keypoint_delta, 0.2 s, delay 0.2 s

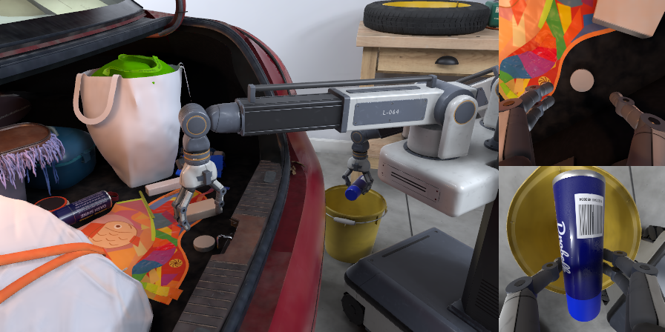R 444 865 1596, 2 100 2, 85 -1 -53, 48, tips 0 -32 145, 12 33 146, -12 33 146. L -125 551 890, 0 100 0, 77 -1 64, 83, tips 0 51 145, 12 -50 147, -12 -50 147. Camera 1193, -1 43 90, 100 2 0

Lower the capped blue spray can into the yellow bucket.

R500499500513500492487500508t500530489i500476493m500476493 L502556500491499492511499509t500495500i500509500m500509500
